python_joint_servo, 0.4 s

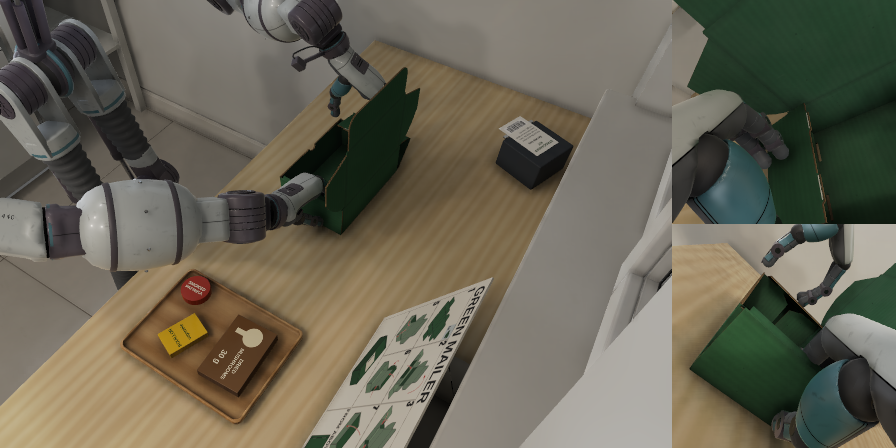R joints 48 42 -70 88 104 -25 -72, 640 -57 27, 28 30 -91, 20 91 36, 5, tips 20 51 152, 30 75 153, 6 77 155. L joints 26 26 -28 109 8 -88 34, 627 191 104, -8 12 -99, -99 -9 7, 85, tips 21 -5 153, 31 -109 155, 6 -110 154. Torso joints 565. Base. Camera 945 -738 928, -23 59 -78, 92 39 2
right.servo_j([0.832, 0.735, -1.220, 1.537, 1.822, -0.432, -1.256])
right.gripper.move(0.005)
right.move_thumb(0.020, 0.051, 0.152)
right.move_index(0.030, 0.075, 0.153)
right.move_middle(0.006, 0.077, 0.155)
left.servo_j([0.449, 0.455, -0.497, 1.897, 0.136, -1.529, 0.596])
left.gripper.move(0.085)
left.move_thumb(0.021, -0.005, 0.153)
left.move_index(0.031, -0.109, 0.155)
left.move_middle(0.006, -0.110, 0.154)
torso.move(0.565)
base.move(0.000, 0.000, 0.000)

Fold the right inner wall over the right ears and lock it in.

right.servo_j([1.013, 0.695, -1.383, 1.596, 1.270, -0.607, -0.664])
right.gripper.move(0.000)
right.move_thumb(0.026, 0.076, 0.141)
right.move_index(0.030, 0.061, 0.149)
right.move_middle(0.006, 0.067, 0.150)
left.servo_j([0.466, 0.447, -0.504, 1.854, 0.164, -1.560, 0.576])
left.move_index(0.031, -0.111, 0.155)
torso.move(0.563)
base.move(0.000, 0.000, -0.001)
